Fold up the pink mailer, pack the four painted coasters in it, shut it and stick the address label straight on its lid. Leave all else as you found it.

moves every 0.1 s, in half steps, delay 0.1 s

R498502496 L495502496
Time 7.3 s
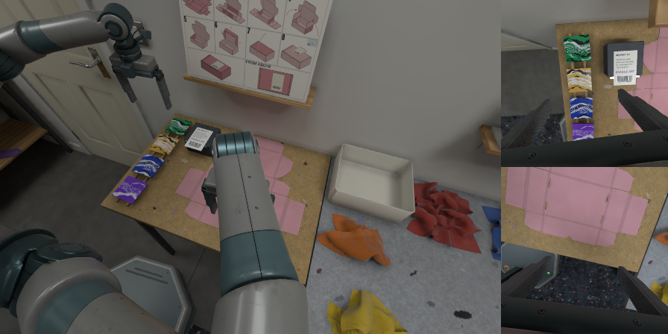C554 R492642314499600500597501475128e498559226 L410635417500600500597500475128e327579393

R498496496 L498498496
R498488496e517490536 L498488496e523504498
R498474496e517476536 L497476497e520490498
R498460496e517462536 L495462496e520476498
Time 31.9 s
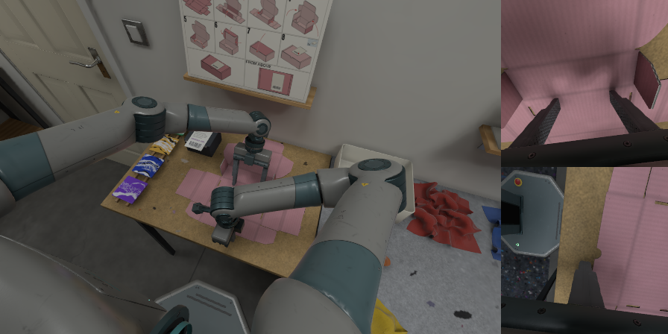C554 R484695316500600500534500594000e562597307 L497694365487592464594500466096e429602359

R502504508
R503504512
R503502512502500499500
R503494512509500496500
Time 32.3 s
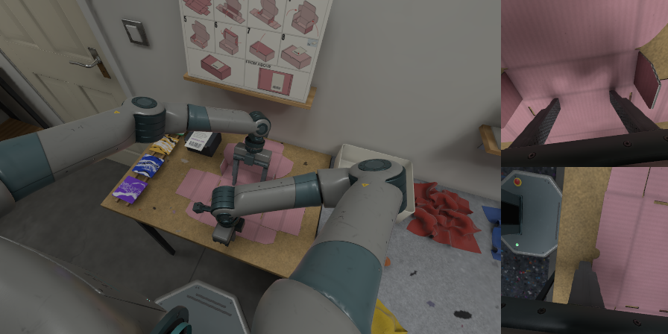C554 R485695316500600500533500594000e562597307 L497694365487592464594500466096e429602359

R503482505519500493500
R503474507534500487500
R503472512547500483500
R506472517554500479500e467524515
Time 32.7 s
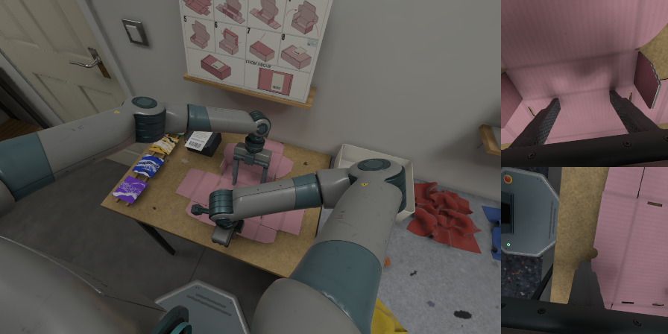C554 R485693318503600509533490594000e561597308 L497694365487592464594500466096e429602359

R507472525557500480500e464526517
R511472537545500483500
R513474547530502488500
R519474560507502497500
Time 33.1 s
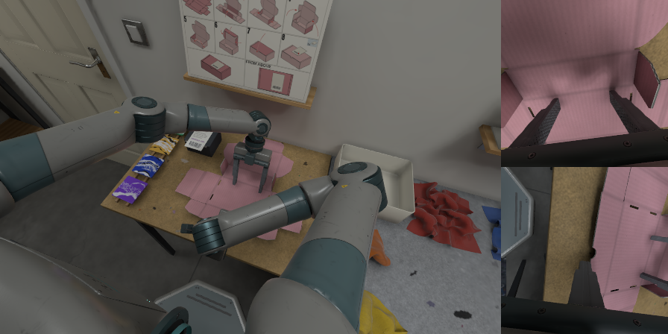C554 R486689319513592536531462587000e554603310 L497693366488593465594500467096e429601359

R524478566488502503500
R527486571471500509500
R528500580462502513500
R525510579465502514500
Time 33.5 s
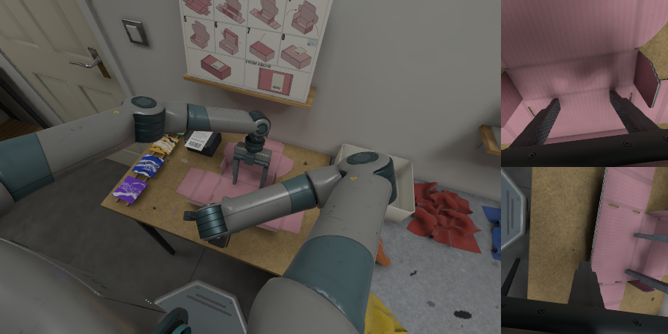C554 R489683328514593535530462588000e558594311 L497694366488593466594500467096e429601359

R522512571473502513500
R517526556485500509500e508478498
R513536542e498500501
R509540529
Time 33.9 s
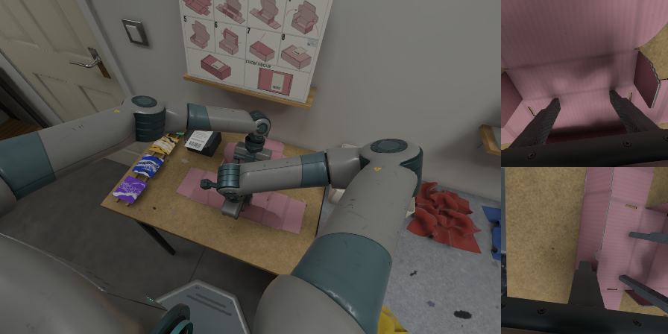C554 R493686340506598517533482593000e563585310 L497694366488593465594500467096e428601360

R507538519
R504540514
R503542512
R503540507
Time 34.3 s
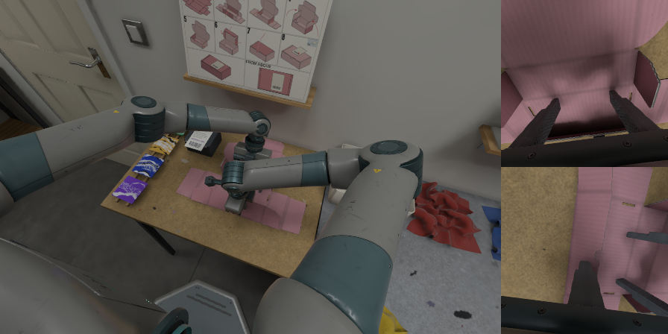C554 R494689343505599516533483593000e563585310 L497694366488593466594500467096e429601359

hold
R503536505
hold
hold
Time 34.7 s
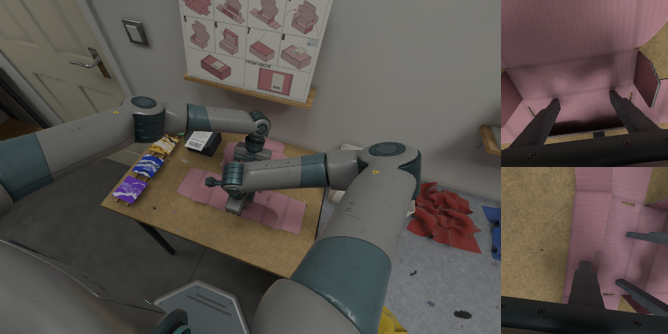C554 R494690344506598517533482593000e563586310 L497694366488593466594500467096e429601359

hold
hold
hold
hold
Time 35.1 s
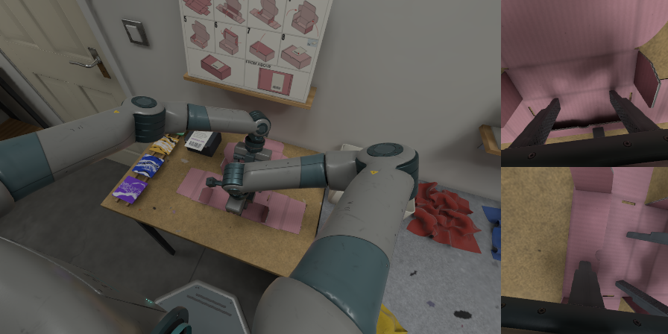C554 R495691345506598517533482593000e563587310 L497694366488593466594500467096e429601359

hold
hold
hold
hold
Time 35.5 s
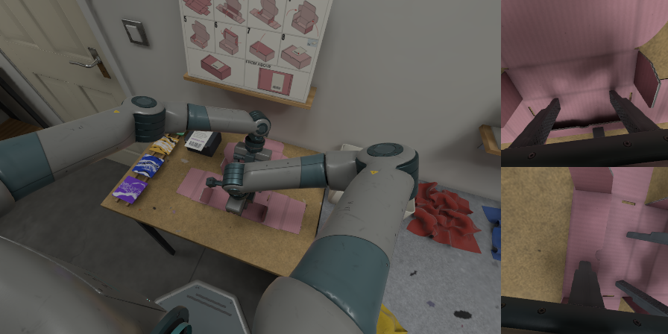C554 R495692345506598517533482593000e563587310 L497694366488593466594500467096e429601359

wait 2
R497514495
R490482474496500500500
R482450447492500502500
R478438409485500505500
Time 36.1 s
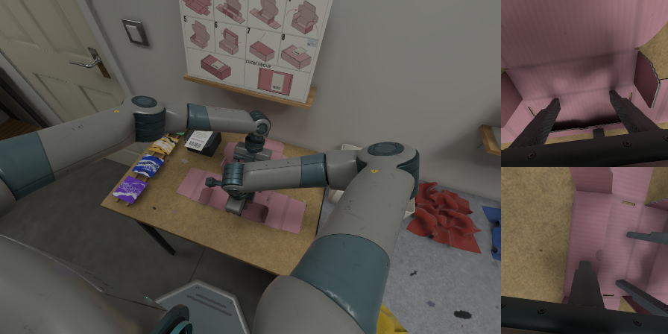C554 R494690343506598517533482593000e563587310 L497694366488593465594500467096e429601359

R485446386481500507500e528468485
R512468373483500506500 Le533516476
R545488378
R576510392
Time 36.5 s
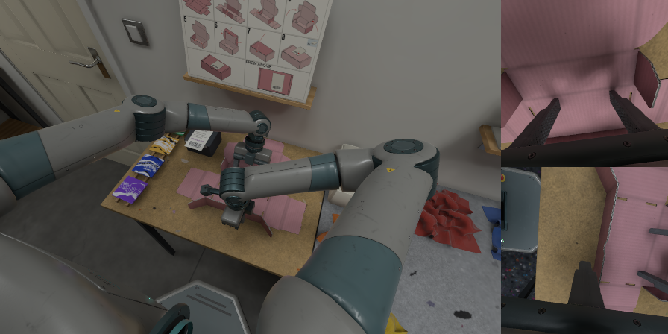C554 R493681325503600508533491594000e567582307 L497694366488593465594500467096e428601360

R587526411
R565524441
R532516470
hold
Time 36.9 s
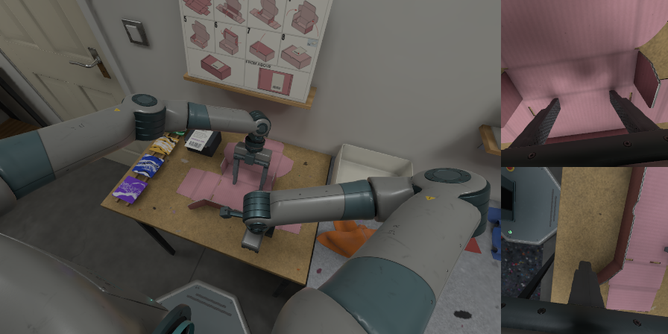C554 R507684311502600507534493594000e580584292 L497694366488593465594500467096e428600360

hold
hold
hold
hold
R518514509
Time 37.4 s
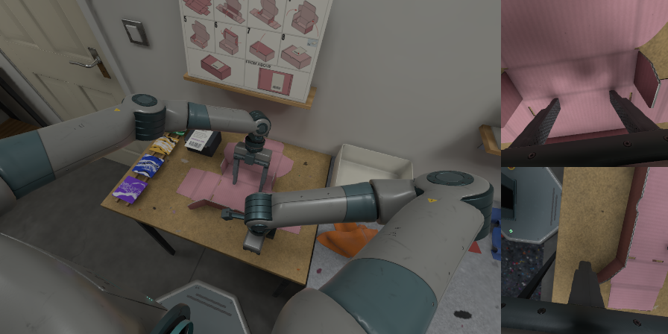C554 R507684311502600507533493594000e581584291 L497694366488593465594500467096e429600360

R538526524
R556528540
R560522549
R554512554
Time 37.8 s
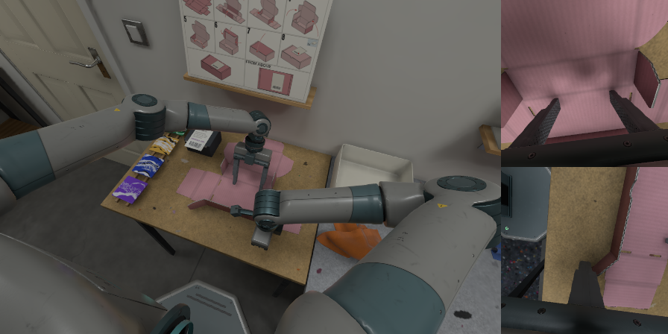C554 R514687315502600507533493594000e584583288 L497694366488593465594500467096e429600360

R540506554500498500524e501474506
R516502554
R489502552500500500540
R455502550502500499528
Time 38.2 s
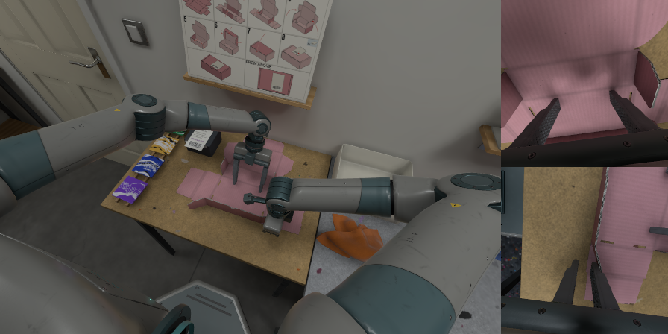C554 R520688324502600506533493594024e585579287 L497694366488593465594500467096e428600360

R429502546503500503517
R414502538508498516500
R413502531511498528491
R426502521510498531500e498524496
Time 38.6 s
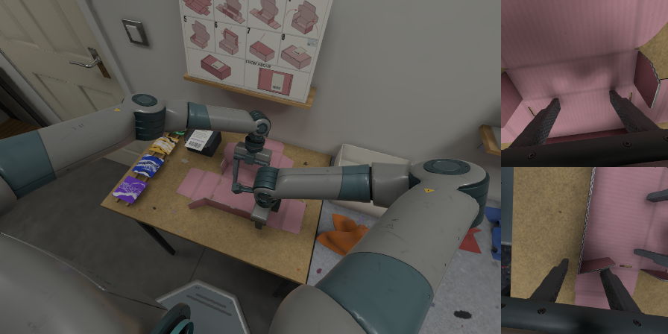C554 R510688332499600508533493594062e579581295 L497694366488593465594500467096e429600360

R441502510509498524474e497522497
R457502502505498515500e495514503
R471504494503498507490e494512505
R483502492501500502480
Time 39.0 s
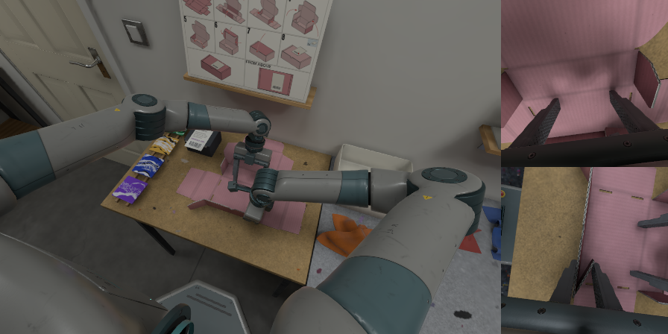C554 R499688335484598513533493594019e579585293 L497694366488593465594500466096e428600360

hold
R495502498
R497502499
R504498505
R518494509499500498518
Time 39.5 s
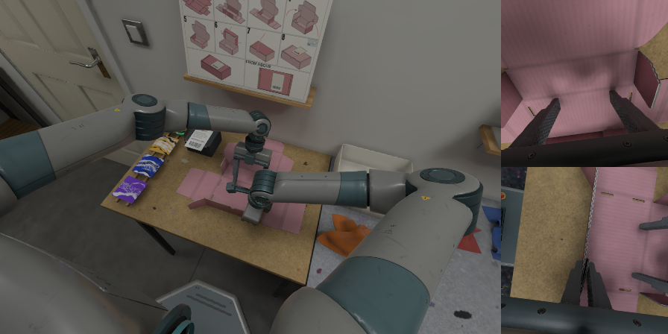C554 R498688334483598513533493594011e579585293 L497694366488593465594500466096e428600360

R540486510497500488500
R563478504492502477529
R578470488490502469500
R582462477488504470504 L490512489500500500490
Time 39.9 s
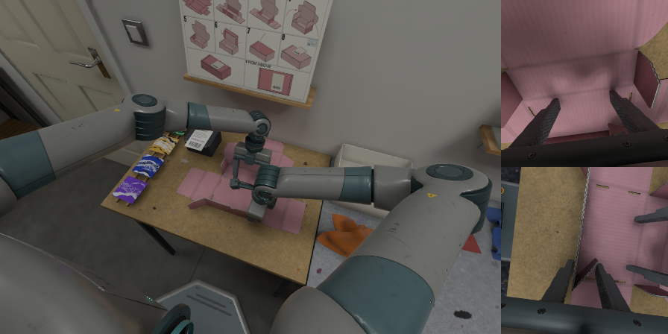C554 R503687336487598512533493594043e580581294 L497694366488593465594500466096e428600360

R579450476491514480500e513448490 L490474493502500499500
R573442482493526490492e528450470 L489430501504500498477
R567452493497546497500e531464462 L480392518507500497500
R562472500498564501487e525488464 L461384531511498495489
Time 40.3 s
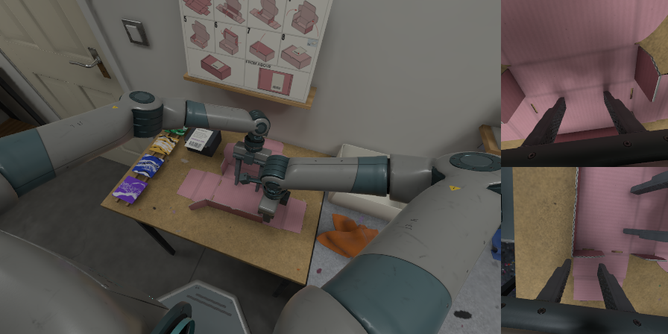C554 R518678333502600507539493592048e583572291 L497690366488593466594500466073e426598362

R561490507498576501500e518504472 L437410549513498494500
R560500512497580503491e513512476 L419442564513500494497
R561502513497580503500e510512480 L414472571512500497500
R563504513499580503492 L419492568510500498500
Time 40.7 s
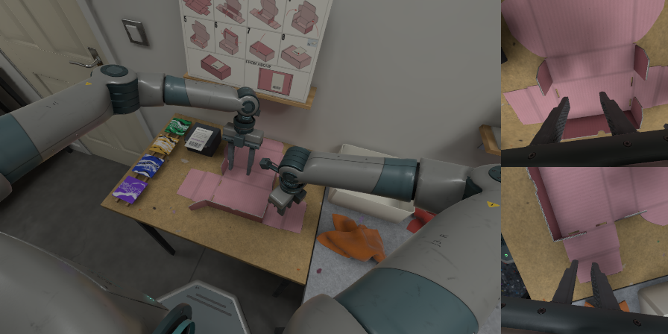C554 R530674334503600504573495568026e589570283 L488673374491596473594499467059e411586371

R565502512499580503500 L430502559
R565502512499580503491 L442504547505500497500
R563502513499580503500 L462504528
R563502513499580503492e502510495 L481504511502500499497
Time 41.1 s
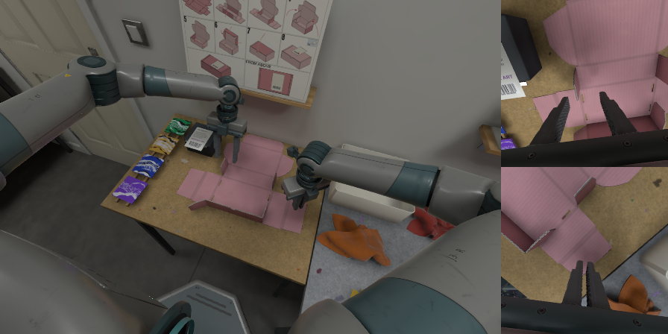C554 R540674337502600502595497532008e592571276 L477672384493597478594499467059e400583374

R561502513499580503500 L492502502
R560502514499576503500
R541502507498552501500
R519500502500526500500
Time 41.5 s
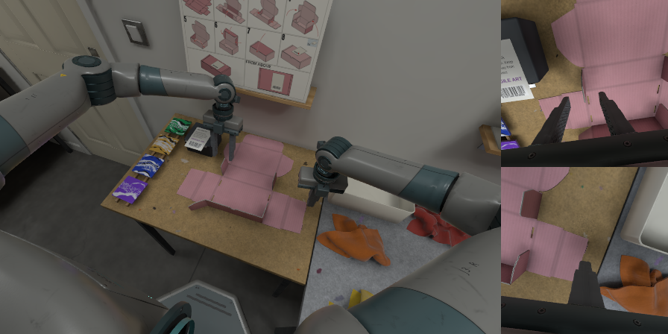C554 R552674340500600500598500478000e594571271 L474672387493597478594499467056e397584374

R504500498
hold
hold
hold
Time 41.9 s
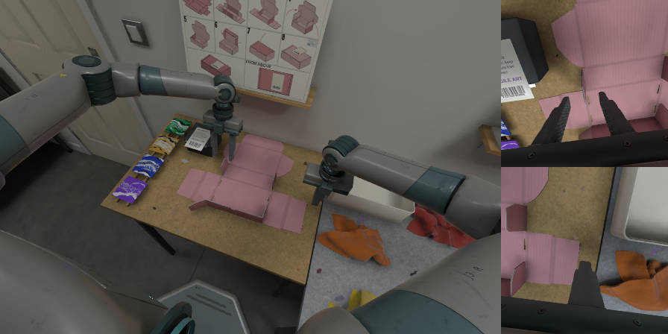C554 R555674340500600500594500467000e595572270 L474672387493597479594499467056e397584374

hold
hold
hold
R494500496
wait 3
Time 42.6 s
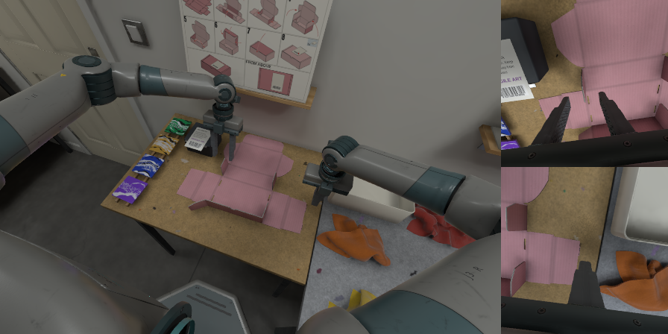C554 R555674340500600500594500467000e595572270 L474672387493597479594499467056e397584374

L498524496500498500496e538520491
L497546495501498502493
L499560494501498502493
L500558496502498499493
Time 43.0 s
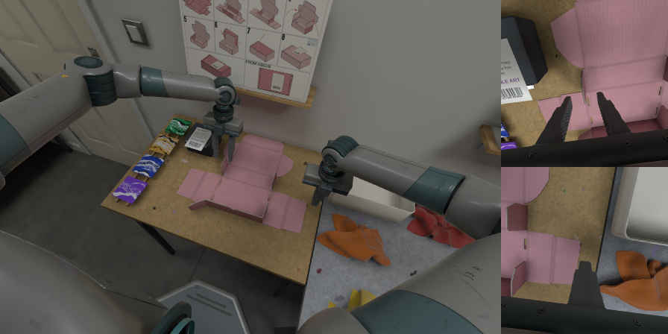C554 R555674340500600500594500467000e595572270 L474674387493597478595499468049e398585374

L498550496502498499493
L497540497502500499493
L497524497500500500493
L496512495500500500493
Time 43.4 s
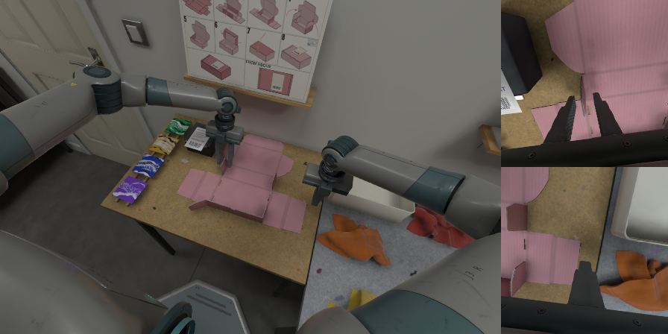C554 R555674340500600500594500467000e595572270 L474684387493597479595500469035e400590372

R498500496 L497502497500500500493
L497500497500500500493
L497500497500500500493
L497500497502500499493
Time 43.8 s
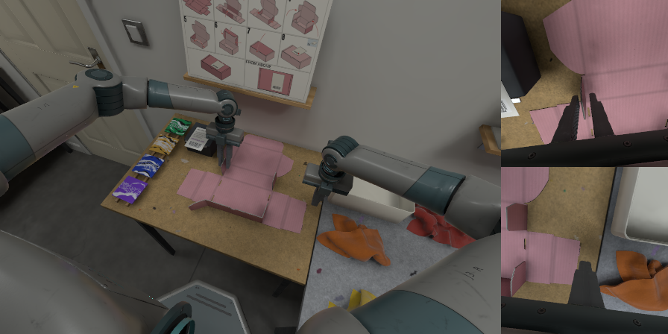C554 R555674340500600500594500467000e595572270 L474686386493597478595500468021e400591372

L497500497502500499496
L497500499500500500495
L497500499500500500500
L498500496500500500497
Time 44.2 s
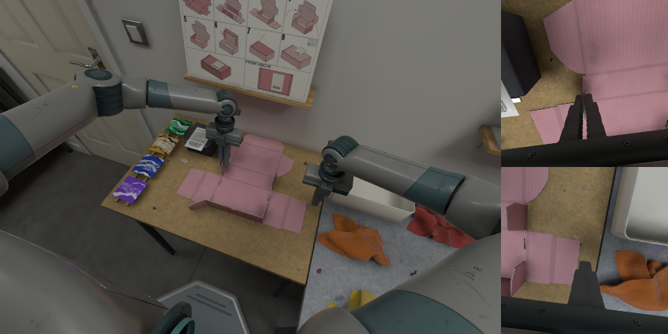C554 R555674340500600500594500467000e595572270 L474686386493597479595500468007e400591372

hold
L497500497502500499497
L496498495512500497500
L494496492525500493500
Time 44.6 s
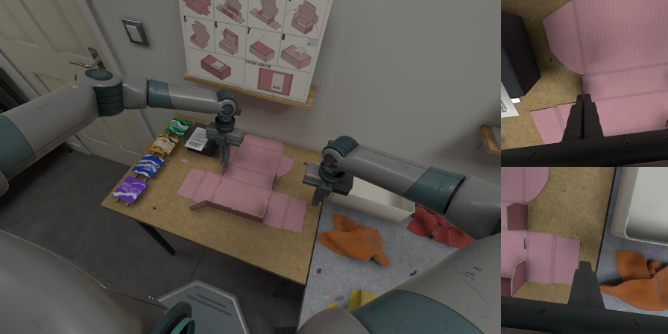C554 R555674340500600500594500467000e595572270 L474686386493597478595500468002e400591372

L491494486541500488504
L489492481552500483500
L488494475559500479500e461484507
L488494470565500479500e470498503
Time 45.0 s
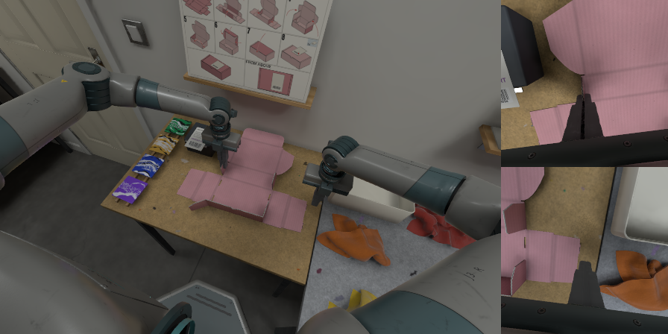C554 R555674340500600500594500467000e595572270 L474685385498600495595501469002e392587374

L489498467569502477500e485522496
L489502466571502476500e495550489
L489504466571502476500e505572482
R497508499 L489508466571500476500e521590475
